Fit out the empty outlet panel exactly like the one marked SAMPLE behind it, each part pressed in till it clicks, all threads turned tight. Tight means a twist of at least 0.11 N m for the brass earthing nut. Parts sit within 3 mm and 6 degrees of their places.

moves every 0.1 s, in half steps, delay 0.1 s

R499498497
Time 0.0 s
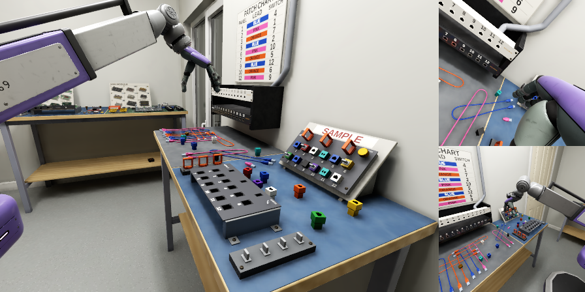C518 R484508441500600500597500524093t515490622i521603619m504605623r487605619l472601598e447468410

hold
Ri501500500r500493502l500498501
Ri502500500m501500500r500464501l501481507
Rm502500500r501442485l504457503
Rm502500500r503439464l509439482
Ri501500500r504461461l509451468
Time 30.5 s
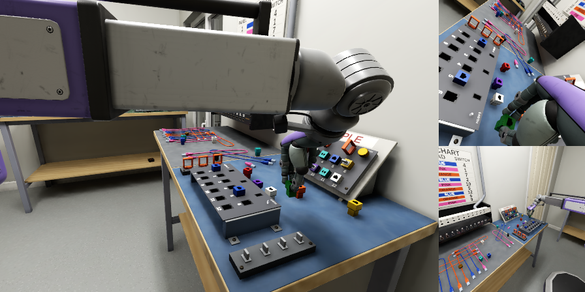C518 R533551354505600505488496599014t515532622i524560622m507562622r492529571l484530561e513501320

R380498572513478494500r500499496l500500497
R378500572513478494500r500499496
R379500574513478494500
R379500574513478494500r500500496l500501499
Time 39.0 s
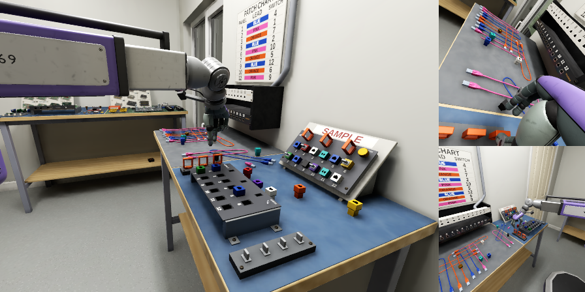C518 R495549424499600499517501599037t515521622i524573623m507573623r492532578l482532570e477498379

R515558586501542496500
R510560560501532496500
R507546535503520497500
R503524514503510499500
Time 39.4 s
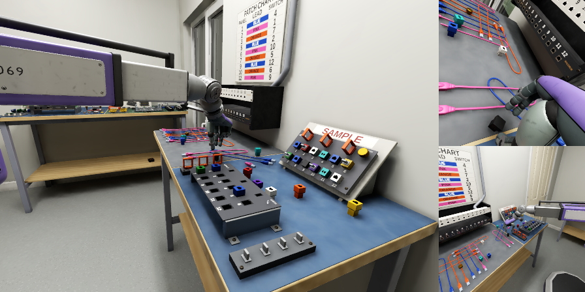C518 R498560437500600500538500592037t515521622i524573623m507573623r492532578l482532570e474507391

hold
hold
hold
R499510497500502500500t500504500i500496500m500497500
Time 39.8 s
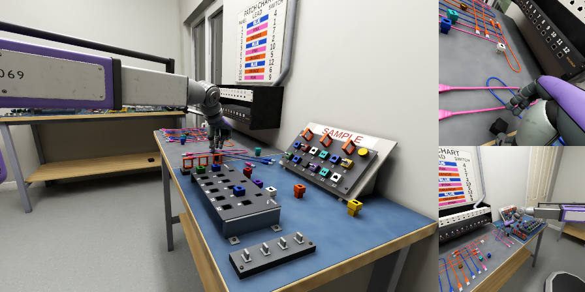C518 R498561438500600500540500592037t515521622i524573623m507573623r492532578l482532570e474508392

R499520497t500505500i500495500m500496500
R499524497500502500500t500505500i500495500m500496500
R501518498501502498500t500504500i500495500m500496500
Rt500504500i500495500m500496500
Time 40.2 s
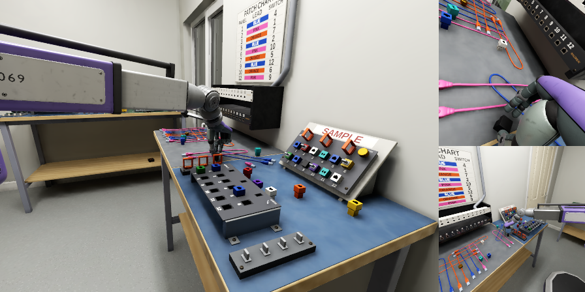C518 R498565438500600500541500591026t515527622i524568623m507568623r492532578l482532570e473512392

Rt500504500i500495500m500496500
Rt500504500i500494499m500496500
Rt500504500i500495499m500496500
Rt500504500i500496499m500496500
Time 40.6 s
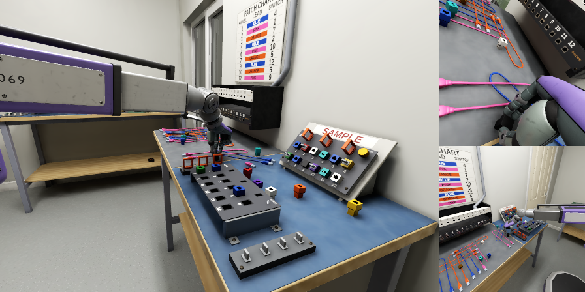C518 R498566438500600500541500591017t515530622i524562623m507563623r492532578l482532570e473512392

R499496497t500499500i500502500m500496500
R499478497t500505498i500501500m500499499
R498458495500498500500t501512496i499497499m499496498r500499497l501500498
R497438480501492498500t502519493i499493498m499493496r500499496l501499496
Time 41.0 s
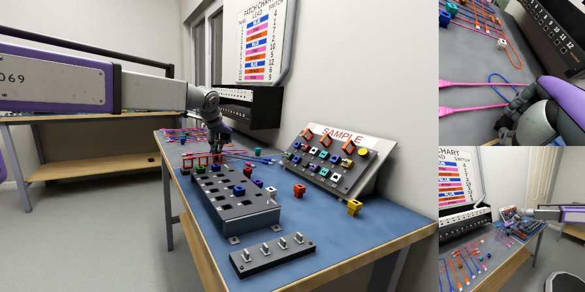C518 R498562438500600500541500591016t516532622i524562622m506563623r492531578l482532570e473509392

R497428460501484496500i498492498m499491496r500499496
R495422427503474493500t501516494r500499496l501499496
R494424398506464491500i499491498r500499496l502500496
R492446376506458490500m500492497r500499496
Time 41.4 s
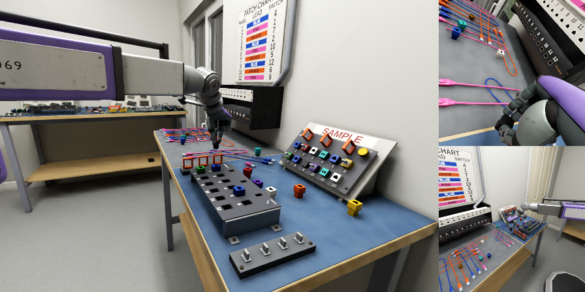C518 R497548426505600503526496596014t516533621i523562622m506562622r492530573l483531564e473498379

R491472363506456490500r500499496l501500496
R490492358508454490500r500499496l500499496
R491498356510454491500
R492502354510454491500i498492498r500499496l500500497
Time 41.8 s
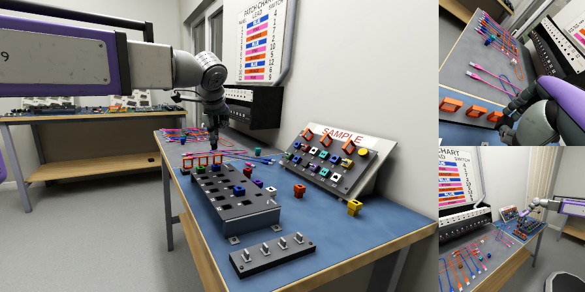C518 R496544400510599511496489599014t515533621i524562623m506562622r492529569l483530559e475497353

R492506354509456493500
R494520366509460495500r500500496
R496536382506464496500
R496544414505474498500
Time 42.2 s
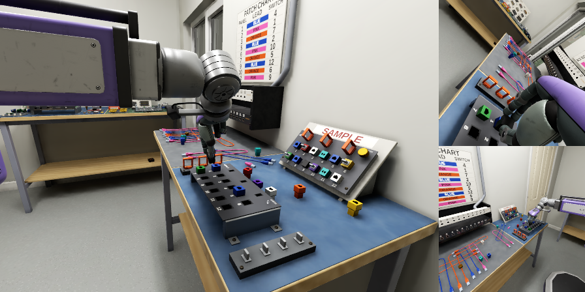C518 R494548375511597521469484593014t515533621i523562623m506562622r492529566l483531557e478502330

R498540445503484499500r500500497
R498526473500492500500
hold
hold
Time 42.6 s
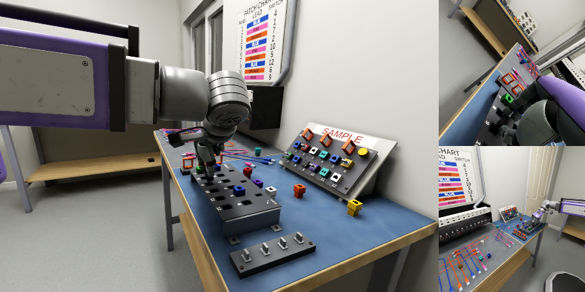C518 R494553368510597523461482591014t515533621i523562623m506562622r492528564l483531557e479506324

hold
R501506498499496504500t500515495
R501512498497494507500
R499512497
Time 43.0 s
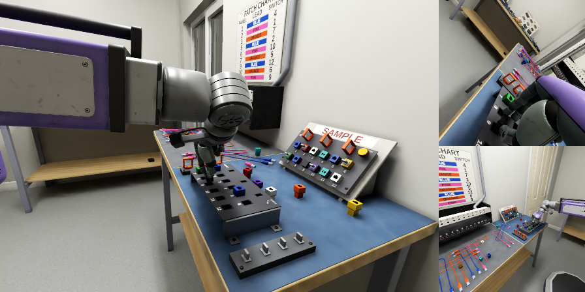C518 R494555368507597522460482590014t515533622i523562623m506562622r492528564l483531557e481507325

R493504495
R494500493
R499498491499500502500
R505502498489500506500
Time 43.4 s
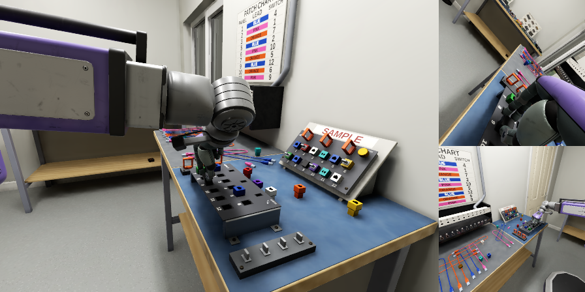C518 R493555367506597522460482590014t514533622i523562623m506562622r492528564l483531557e481508325

R506504507476500512500
R507506516467500513500
R507506516467500513500
R504504510477500508500
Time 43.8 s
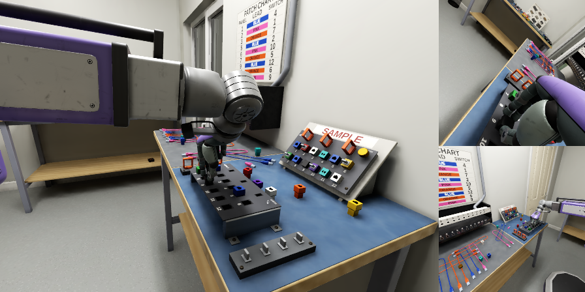C518 R494557369498600503461496592014t514533622i523562623m506562622r492528564l483531557e486505334

hold
hold
hold
R499506497t501508497i500496499m500496498r500500499
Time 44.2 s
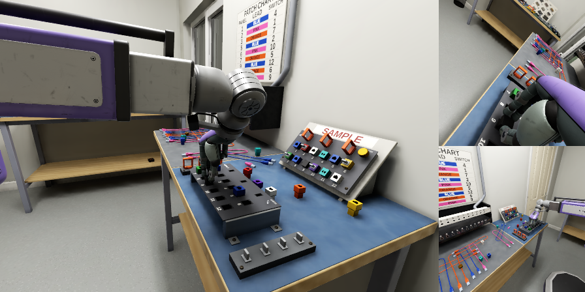C518 R495557369496600499461500592014t515533622i523562623m506562622r492528564l483531557e488505336

R499512497t501500500i501500500m500499500r499500500l501500500
R499512497t500499500i500501500m500501500r499500500l500500499
Rm500501500r500500499l500500501
Rt499500500i499501500m500501500r501500500l500500501
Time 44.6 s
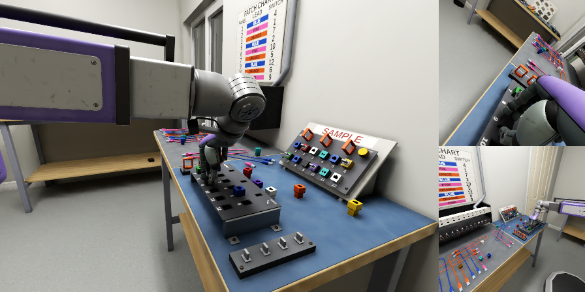C518 R494559369496600499461499592017t515531622i523563623m506563623r492528564l483531556e487507336

R499496497t500499500i500502500m500502500
R499486497501502496500t500497500i500503500m500503500
R498476499501502492500i500503500
R498478499t500497500m500502500r499500503l500499504
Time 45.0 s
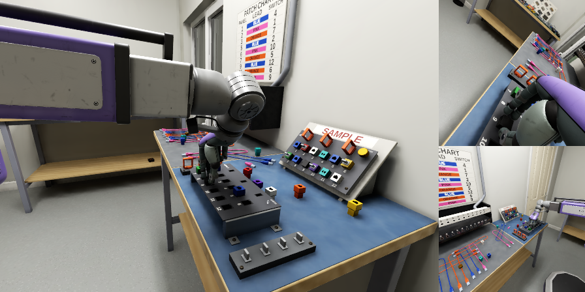C518 R494557369499600500461500592022t515528622i523566623m506566623r493528565l483531557e486505335

Rt500499500r499502506l500499506
Rm500501500r499502507l499501507
Ri501501500r499501505l500501505
Rr499501503
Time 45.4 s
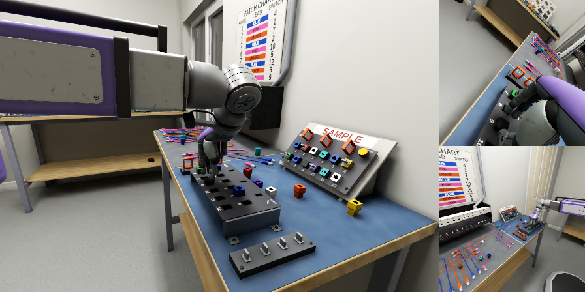C518 R495556369500600500461500592025t515527622i523567623m506567623r492530572l482531564e486504335

Rt500504500i501498500m500497500r499501506l500502507
R501500496t500505500i500497500m500495500
R501502496t500505500i500497500
Rt500505500i500497500m500495500
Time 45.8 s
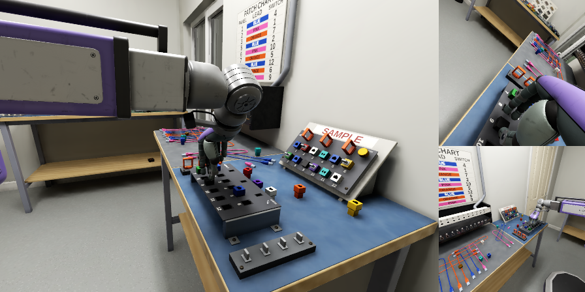C518 R495556369500600500461500592017t515532622i524565623m506563623r491531578l482532570e486504335

R499502497t500504500i500497500m500495500
Rt500504500i500496500m500495500
Rt500504500i500496499m500495500
R499500497t500504500i500496499m500495500
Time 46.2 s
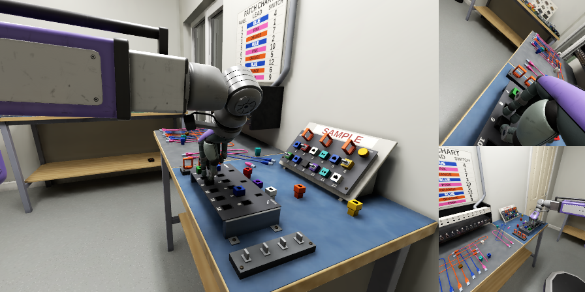C518 R495556369500600500461500592007t515536622i524560622m506557623r491531579l482533570e486504335

R499504497t500504500m500495500
R499512497t500504500i500501500m500495500
R501518498t500502500i500501500
R501522498t500500499
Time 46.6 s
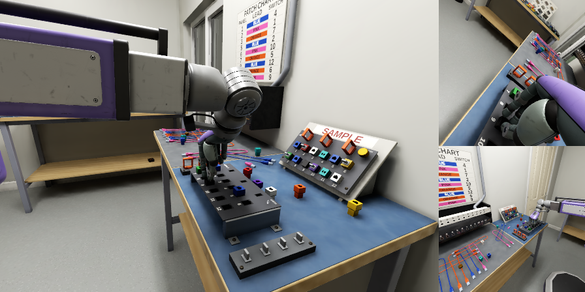C518 R494557369500600500461500592002t515538623i524559622m506552622r491531579l482533570e486505335

R501524498
Ri500501501
Rt502517494i499498500m499495498r500500498l501500499
Rt505533484i497490497m499488493r501499496l501499496
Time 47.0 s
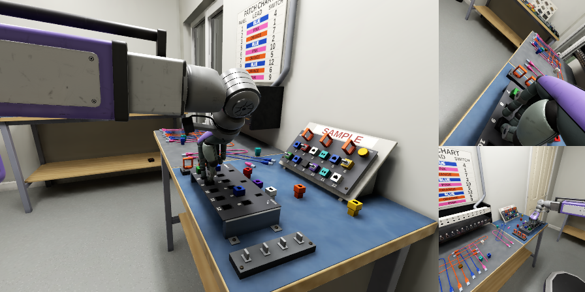C518 R494557369501600500461500592003t514537622i524560622m506550621r491531578l482533570e485505335

Rt508543473i497482493m498482488l502499496
R502516501t508539474i498488495m499485490r500499497
R499496504t505526485i499492497m500495496r500500499l501500500
R494474509501502503500t501500498i500504500m501515503r499500501l500501502
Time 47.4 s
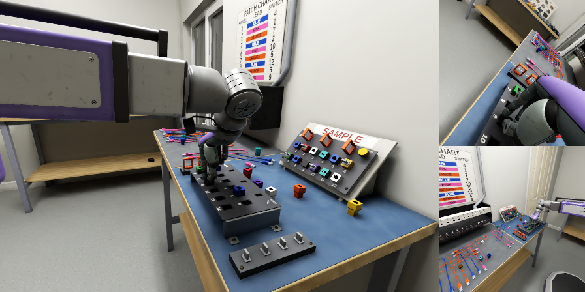C518 R495558368500600499462501592000t516543620i524559622m505543618r492530575l483531566e486505335

R487460533502510501500t500481502i501513501m501527505r500501503
R479458563500520500500t498474504i501516502m501523504l499500502
R468476595500530500500i500511501m501518502l499501502
R464488615500540500500l500500503
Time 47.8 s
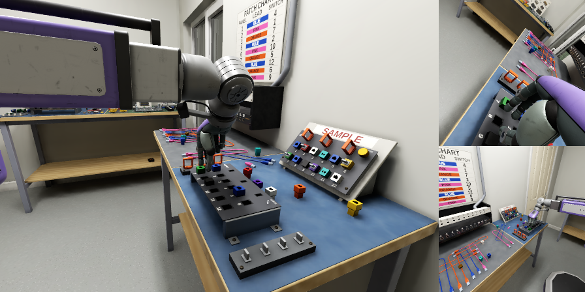C518 R492551379500600499473501596031t515525622i524572623m506570623r492531578l482532568e480500343

R458496625503546499500m500504500
R459498628503548499500
R457498627503550499500l500500501
R458498625503554499500
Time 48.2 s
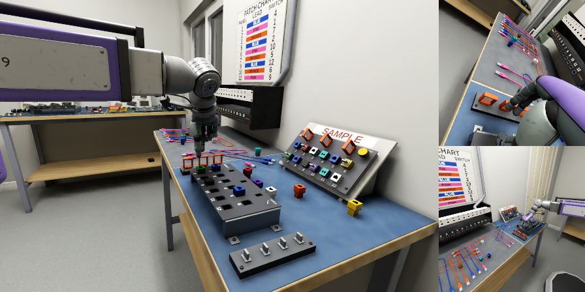C518 R484551404500600498504502600037t515522622i524573623m506574623r492531579l482532570e467499361

R458498625503554499500
R458498625504556500500
R460498626504556500500
R458498625503556499500
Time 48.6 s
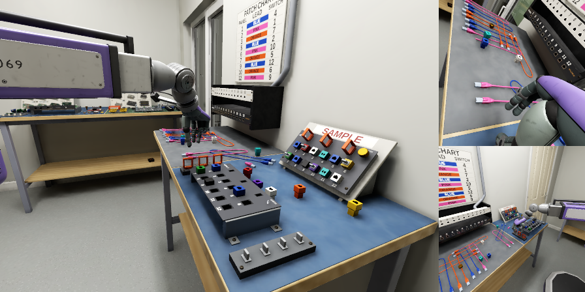C518 R476551428499600499540501591037t515522622i524573623m506574623r492531579l482532571e453499382

R458498625501554498500
R460498626501554498500
R460498626503554499500
R459498628503554499500
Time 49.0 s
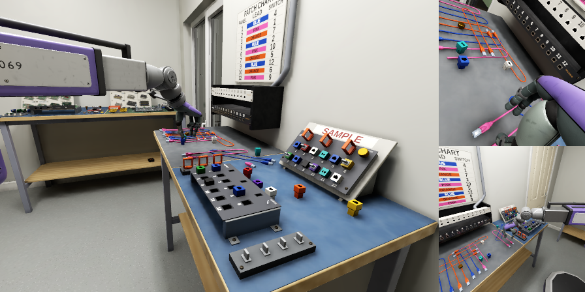C518 R469551453499600499570501571037t515522622i524573623m506574623r492531579l482532571e441499408

R459502628501550498500
R460508626501548498500
R463524614501544498500
R469542599503538499500
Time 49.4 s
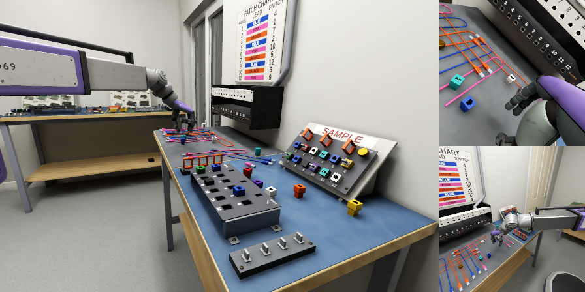C518 R461553478500600499590500544037t515522622i524573623m506574623r492531579l482532571e430501438

R478548571502528501500
R487540542502518501500
R493522517
hold
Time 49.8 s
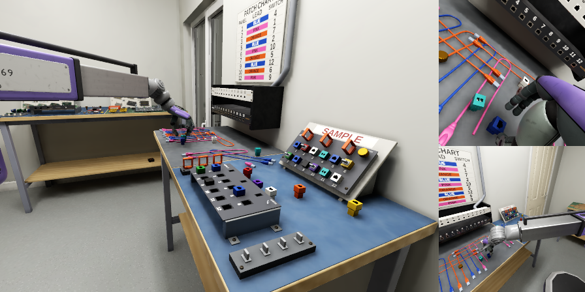C518 R458561488500600500595500531037t515522622i524573623m506574623r492531579l482532571e426508451

hold
hold
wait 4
R501508498500502500500t500504500i500497500m500497500
R503516499t500505500i500495500m500496500
